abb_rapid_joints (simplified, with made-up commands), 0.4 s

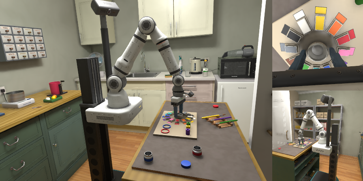R joints -8 28 130 0 22 27, 453 56 51, 0 0 -100, -33 -94 0, 61. Torso joints 560. Base. Camera 586 -1019 486, -35 91 -24, 94 34 -7
MoveAbsJ [-8.0,28.4,129.6,0.2,22.2,27.3], v10, fine, tool0;
g_MoveTo 60.7;
Set_torso [559.8];
Set_base [0.0,0.0,0.0];

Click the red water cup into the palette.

MoveAbsJ [-1.7,23.5,127.1,0.1,29.6,21.1], v200, fine, tool0;
g_MoveTo 53.7;
